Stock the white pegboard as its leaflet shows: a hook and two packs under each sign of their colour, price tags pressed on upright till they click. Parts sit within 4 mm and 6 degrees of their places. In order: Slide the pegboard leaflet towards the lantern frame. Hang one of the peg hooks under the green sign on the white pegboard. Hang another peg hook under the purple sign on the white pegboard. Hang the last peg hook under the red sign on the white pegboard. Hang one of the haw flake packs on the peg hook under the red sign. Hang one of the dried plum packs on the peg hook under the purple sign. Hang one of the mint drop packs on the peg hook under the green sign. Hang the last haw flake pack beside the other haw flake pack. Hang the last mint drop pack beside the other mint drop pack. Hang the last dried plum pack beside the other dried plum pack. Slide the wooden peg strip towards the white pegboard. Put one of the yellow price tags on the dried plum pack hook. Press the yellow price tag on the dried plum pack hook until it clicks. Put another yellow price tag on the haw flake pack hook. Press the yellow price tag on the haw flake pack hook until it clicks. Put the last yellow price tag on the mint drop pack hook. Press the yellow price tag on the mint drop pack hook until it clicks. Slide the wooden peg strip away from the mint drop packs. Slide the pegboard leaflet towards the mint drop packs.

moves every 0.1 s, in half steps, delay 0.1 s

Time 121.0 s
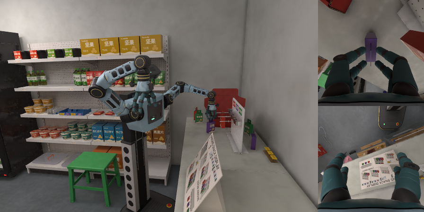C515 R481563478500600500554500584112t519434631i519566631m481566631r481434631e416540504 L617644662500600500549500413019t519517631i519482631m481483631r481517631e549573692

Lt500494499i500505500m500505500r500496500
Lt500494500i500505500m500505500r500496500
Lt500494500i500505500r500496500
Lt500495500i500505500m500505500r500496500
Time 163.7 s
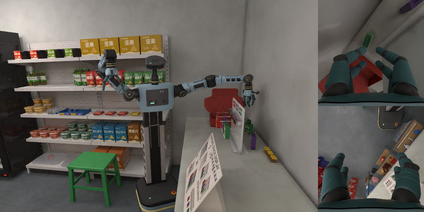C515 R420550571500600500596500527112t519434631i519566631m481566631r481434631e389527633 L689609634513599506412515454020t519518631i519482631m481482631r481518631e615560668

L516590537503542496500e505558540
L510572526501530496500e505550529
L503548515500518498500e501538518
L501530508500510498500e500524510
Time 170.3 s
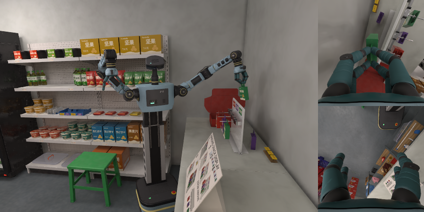C515 R420550571500600500596500527112t519434631i519566631m481566631r481434631e389527633 L666557620525596488403524491000t519505630i519493631m481493630r481506630e607542676

L357460434492514497500
L353484433494514499500
L353506433497514504500
L355528434501514506500
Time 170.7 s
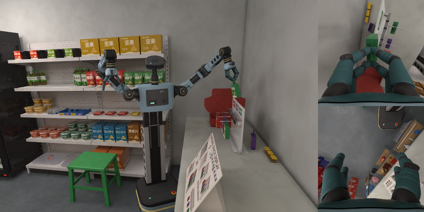C515 R420551571500600500596500527112t519434631i519566631m481566631r481434631e389527633 L640549608528594481404528497000t519505630i519493631m481493630r481506630e604538679

L359550436506514509500
L368572440508514510500
L378590444512514512500
L393608449514514515500
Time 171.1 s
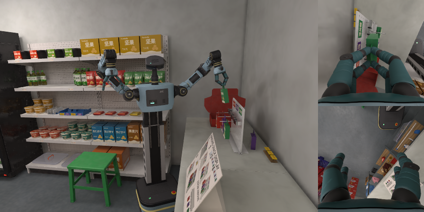C515 R420551571500600500596500527112t519434631i519566631m481566631r481434631e389527633 L617558597524596483403525505000t519505630i519493631m481493630r481506630e602535678

L408622455515512517500
L426636460515512517500
L445646468515510517500
L464654475514508515500
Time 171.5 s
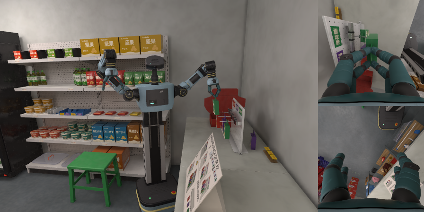C515 R420551571500600500596500527112t519434631i519566631m481566631r481434631e389527633 L602578590516598491402517514000t519505630i519493631m481493630r481506630e602534671

L485656483510506512500e528538458
L502650490506504509500
L515634497505504507500
L522612502
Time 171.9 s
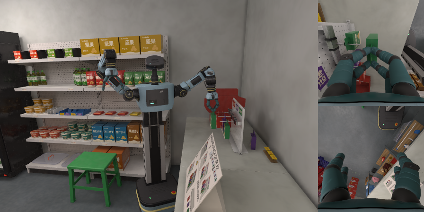C515 R420551571500600500596500527112t519434631i519566631m481566631r481434631e389527633 L600604586510599498402510518000t519505630i519493631m481493630r481506630e606539664

L524590504
L519564505500500502500
L513542504t500484491i500526484r500482490
L508522503
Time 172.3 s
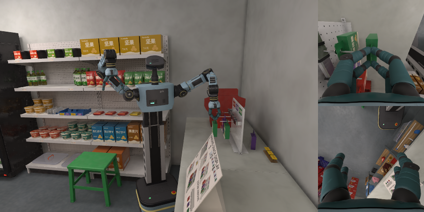C515 R420551571500600500596500527112t519434631i519566631m481566631r481434631e389527633 L603619586508600499402508519000t519505630i519493631m481493630r481506630e609544661

hold
hold
hold
hold
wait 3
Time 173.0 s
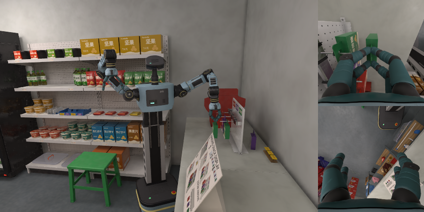C515 R420551571500600500596500527112t519434631i519566631m481566631r481434631e389527633 L604621587508600498402508519000t519505630i519493631m481493630r481506630e609545661

hold
hold
L500500502
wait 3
L513498498
L525498494498502500500
L538498492
L540498491
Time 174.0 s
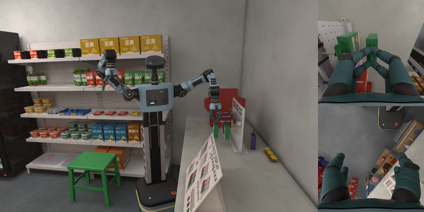C515 R420551571500600500596500527112t519434631i519566631m481566631r481434631e389527633 L606621586508600498402508519000t519505630i519493631m481493630r481506630e609546660

L542498493498502498500i500526483m500519490r500482491
L542498493
L535500496498500498500
L527504497
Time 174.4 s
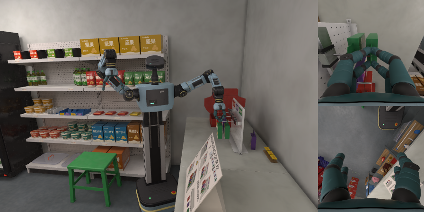C515 R420551571500600500596500527112t519434631i519566631m481566631r481434631e389527633 L613621584508600497402508520000t519505630i519493631m481494630r481506630e610547660

hold
L506502501
hold
hold
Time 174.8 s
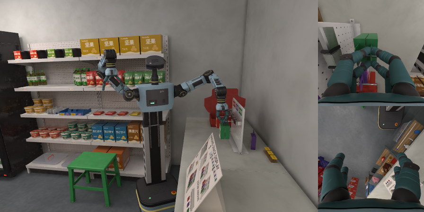C515 R420551571500600500596500527112t519434631i519566631m481566631r481434631e389527633 L617622583508600497402509520000t519505630i519493631m481494630r481506630e610548659

Lt500487493i500521488m500514493r500486493
Lt500496498i500507497m500505498r500495498
Lt500501500i500499500m500499500r500501500
Lt500503500i500497500m500497500r500503500
Lt500505500i500495500m500495500r500505500
Lt500507500i500494500m500493500r500507500
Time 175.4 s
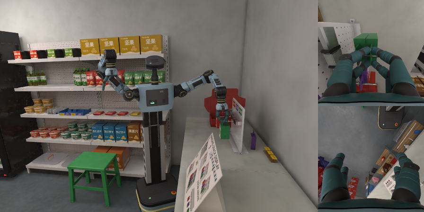C515 R420551571500600500596500527112t519434631i519566631m481566631r481434631e389527633 L617621583509600497402509520001t519508630i519491631m481491631r481508631e610548659

Lm500495500
hold
Lr500501500
hold
hold
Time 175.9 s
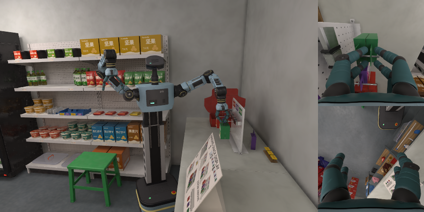C515 R420551571500600500596500527112t519434631i519566631m481566631r481434631e389527633 L617622583509600497402509520012t519514631i519486631m481486631r481514631e610548659

L498472502t500504500i500497500m500496500r500504500
L489446504
L456424517i500497500r500503500
L421420531
L396412547
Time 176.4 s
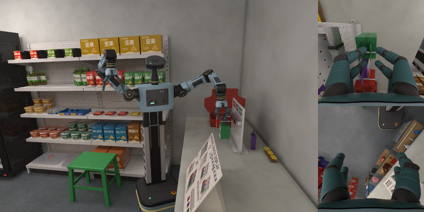C515 R420551571500600500596500527112t519434631i519566631m481566631r481434631e389527633 L616616584509600497402509520018t519518631i519483631m481483631r481517631e610546661

L392404558502498500500
L411392568502482502500
L438384574502462502500
L477386575501442504500
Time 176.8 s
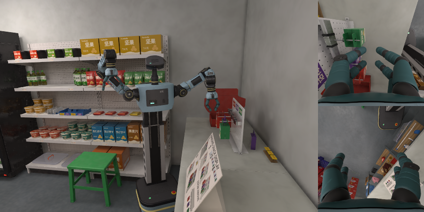C515 R420551571500600500596500527112t519434631i519566631m481566631r481434631e389527633 L600601591509599496402510519020t519518631i519482631m481482631r481518631e607541670

L508396572503428505500
L537410565503420505500
L556424561503418505500
L572436553504418503500e482486531
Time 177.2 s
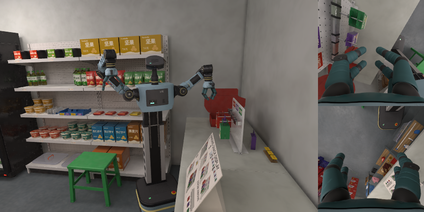C515 R420551571500600500596500527112t519434631i519566631m481566631r481434631e389527633 L596583603508600499401508486020t519518631i519482631m481482631r481518631e604539679

L580446551502418502500e475478528
L587454548502416500500e474476522
L593462547500416500500e479482515
L598470546500416500500
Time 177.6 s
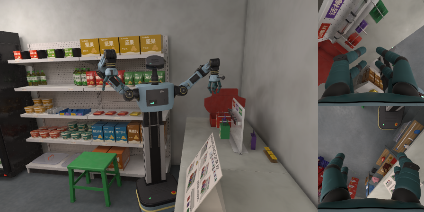C515 R420551571500600500596500527112t519434631i519566631m481566631r481434631e389527633 L610571613504600503422505437020t519518631i519482631m481482631r481518631e601537685

L602478544500416500500
L606488543500416500500
L608496541500418498500
L609504540500418498500
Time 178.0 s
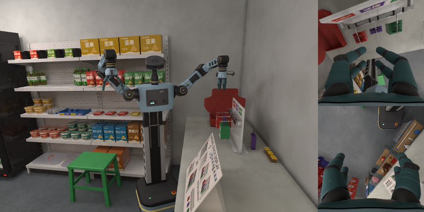C515 R420551571500600500596500527112t519434631i519566631m481566631r481434631e389527633 L627567620501600504461504408020t519518631i519482631m481482631r481518631e600535685

L609512538500418498500
L611522538498416498500
L613532538498416498500
L613546538499416496500
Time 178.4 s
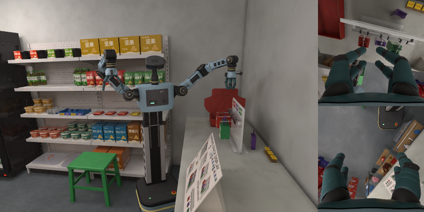C515 R420551571500600500596500527112t519434631i519566631m481566631r481434631e389527633 L643568625499600503501503400020t519518631i519482631m481482631r481518631e601536681

L611560536501418496500
L609578536501418496500
L608594535499418496500
L600612534499422496500
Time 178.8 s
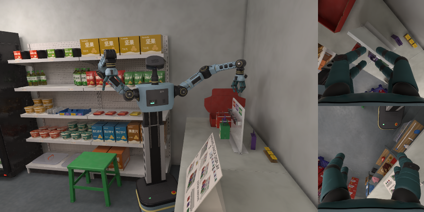C515 R420550571500600500596500527112t519434631i519566631m481566631r481434631e389527633 L665578631497600502553503415020t519518631i519482631m481482631r481518631e606540674

L590626532499426494500
L574638529501434494500
L561644525501444494500
L543640522501454496500
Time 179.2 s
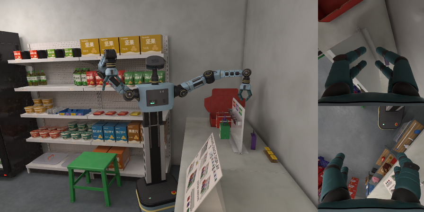C515 R420550571500600500596500527112t519434631i519566631m481566631r481434631e389527633 L680598636498600500584502445020t519518631i519482631m481482631r481518631e612551668

L529628517501464496500
L518606513499476496500
L510584510498486498500
L505558507
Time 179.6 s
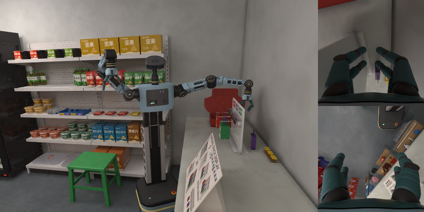C515 R420550571500600500596500527112t519434631i519566631m481566631r481434631e389527633 L686620638499600501594501466020t519518631i519482631m481482631r481518631e616561666

L501536506
L500516502
hold
L498500502500500498500
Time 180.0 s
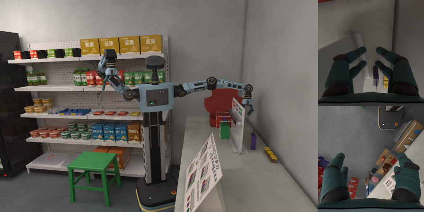C515 R420550571500600500596500527112t519434631i519566631m481566631r481434631e389527633 L687628639499600500595501468020t519518631i519482631m481482631r481518631e616564666

hold
hold
hold
B503499500
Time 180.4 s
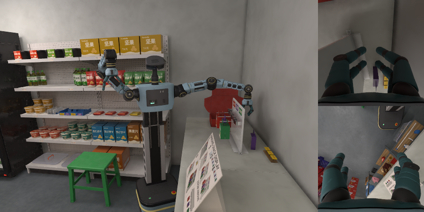C515 R420550571500600500596500527112t519434631i519566631m481566631r481434631e389527633 L687629639500600500595500468020t519518631i519482631m481482631r481518631e616564666

B510495500
B521489500
B533484500
B543479500
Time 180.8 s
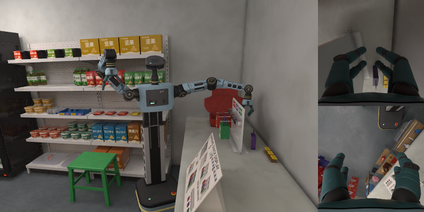C515 R420550568500600500596501527112t519434631i519566631m481566631r481434631e388527629 L687629636500600500595500468020t519518631i519482631m481482631r481518631e615564662

B550475500
B555473501
B557472501
B557472500
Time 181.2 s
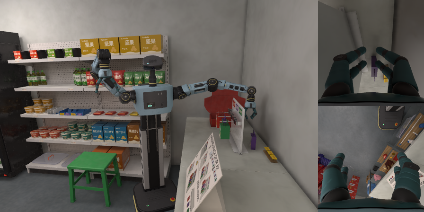C515 R416551548500600500596500527112t519434631i519566631m481566631r481434631e384527607 L683629616500600500595500468020t519518631i519482631m481482631r481518631e611564640

B554473500
B548476500
B540480500
B531485500
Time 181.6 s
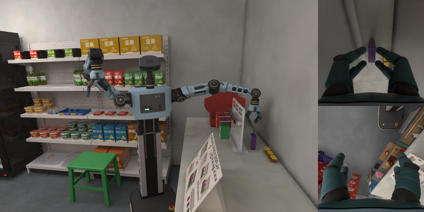C515 R411551519500600500596500527112t519434631i519566631m481566631r481434631e380527583 L678629588500600500595500468020t519518631i519482631m481482631r481518631e607564616

B521490500
hold
hold
hold
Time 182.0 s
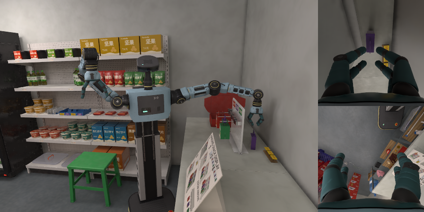C515 R409551509500600500596500527112t519434631i519566631m481566631r481434631e377527573 L676629578500600500595500468020t519518631i519482631m481482631r481518631e605564606

hold
hold
hold
hold
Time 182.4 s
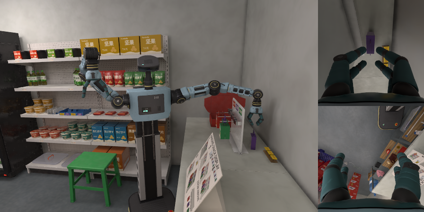C515 R409550511500600500596500527112t519434631i519566631m481566631r481434631e378527572 L676629579500600500595500468020t519518631i519482631m481482631r481518631e605564606

hold
hold
hold
hold
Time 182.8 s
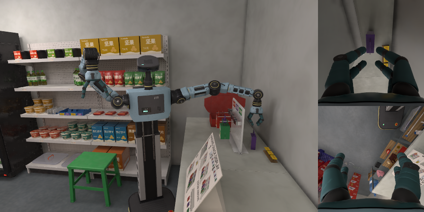C515 R409550510500600500596500527112t519434631i519566631m481566631r481434631e378527573 L676629579500600500595500468020t519518631i519482631m481482631r481518631e605564606

hold
L496498499
L494496501
hold
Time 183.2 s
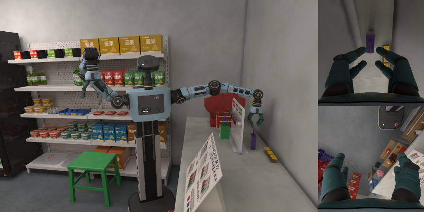C515 R409551510500600500596500527112t519434631i519566631m481566631r481434631e378527572 L676629579500600500595500468020t519518631i519482631m481482631r481518631e605564606

hold
hold
hold
hold
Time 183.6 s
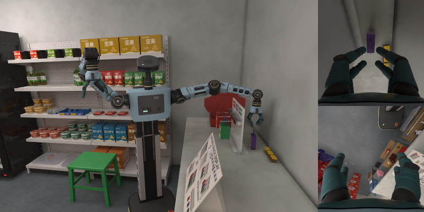C515 R409550510500600500596500527112t519434631i519566631m481566631r481434631e378527573 L676629579500600500595500468020t519518631i519482631m481482631r481518631e605564606

hold
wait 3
L496498501
hold
hold
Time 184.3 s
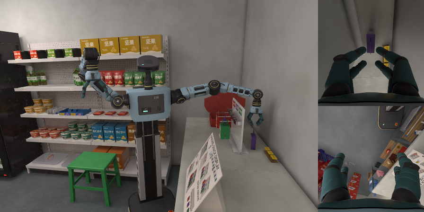C515 R409550510500600500596500527112t519434631i519566631m481566631r481434631e378527573 L676629579500600500595500468020t519518631i519482631m481482631r481518631e605564606

hold
L496510501
L496524501
L495536503
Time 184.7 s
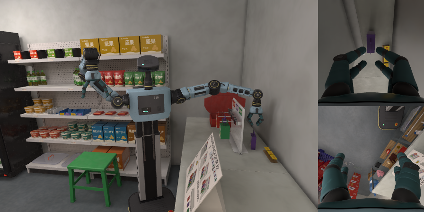C515 R409550510500600500596500527112t519434631i519566631m481566631r481434631e378527573 L676629579500600500595500468020t519518631i519482631m481482631r481518631e605563607

L498538502
L497538504
L498538502
L498538502
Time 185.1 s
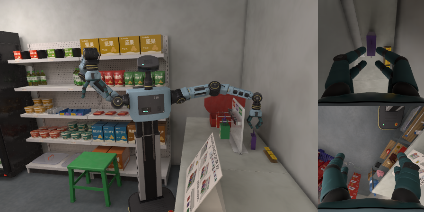C515 R409550510500600500596500527112t519434631i519566631m481566631r481434631e378527573 L675635579500600500595500468020t519518631i519482631m481482631r481518631e605566607

L498538502
L498530502
L498522502
hold
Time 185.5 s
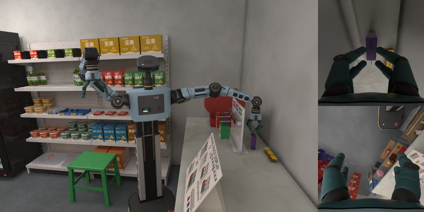C515 R409550510500600500596500527112t519434631i519566631m481566631r481434631e378527573 L675642579500600500595501468020t519518631i519482631m481482631r481518631e606569605

hold
hold
hold
Lt500496501i500506500m500504501r500495500
hold
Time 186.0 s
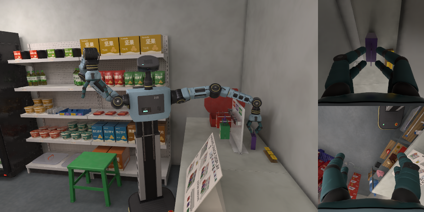C515 R409550510500600500596500527112t519434631i519566631m481566631r481434631e378527573 L675644579500600500595500468020t519518631i519482631m481482631r481518631e606569605

Lt500496500m500504500
Lt500494500i500506500m500505500r500495500
Lt500494500i500506500m500506500r500495500
Lt500495500i500506500r500495500
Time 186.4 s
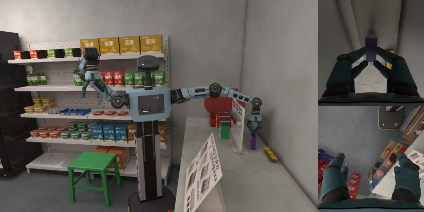C515 R409550510500600500596500527112t519434631i519566631m481566631r481434631e378527573 L675644579500600500595500468007t519512631i519489631m481487631r481512631e606569605

Lt500494500i500506500m500505500r500495500
Lt500495500m500506500r500495500
L498484502t500499500i500502499m500504500r500497500
L498460502t500494497i500511495m500509496r500492496
